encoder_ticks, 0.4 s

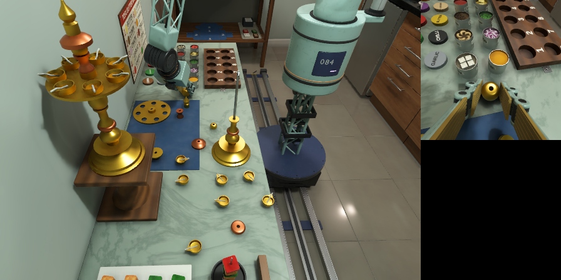R joints 66 65 99 -37 50 -16, 151 -649 32, -58 19 -79, 31 95 0, 40. Torso joints 274. Camera 1197 -564 726, -71 2 -70, 3 100 1
2798,2785,3176,1631,2613,1871,40,274

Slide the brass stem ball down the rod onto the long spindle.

2798,2782,3177,1634,2616,1869,1,274
